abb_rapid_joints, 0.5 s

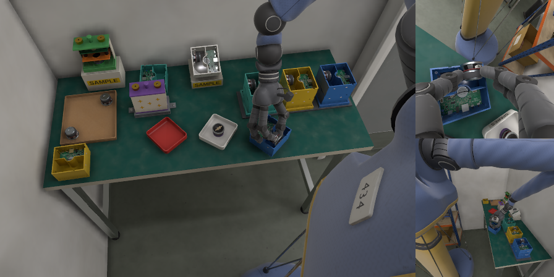R joints 57 93 -106 120 -46 15 53, 261 -461 82, -22 56 -80, 61 72 33, 42, tips 0 -50 177, 15 1 169, -15 27 178. Torso joints 892. Base. Camera 286 126 980, 15 -50 -85, -96 -27 -1
MoveAbsJ [56.8,92.6,-106.2,120.3,-46.2,15.1,53.3], vmax, fine, tool0;
g_MoveTo 41.7;
Set_thumb [0.0,-50.3,176.7];
Set_index [15.2,0.7,169.4];
Set_middle [-15.2,26.9,177.9];
Set_torso [892.2];
Set_base [0.0,0.0,0.0];

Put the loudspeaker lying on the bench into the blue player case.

MoveAbsJ [55.4,91.1,-107.0,118.9,-44.1,14.1,52.8], vmax, fine, tool0;
g_MoveTo 26.7;
Set_thumb [0.0,-41.7,175.9];
Set_index [15.2,-8.8,163.8];
Set_middle [-15.2,27.3,177.9];
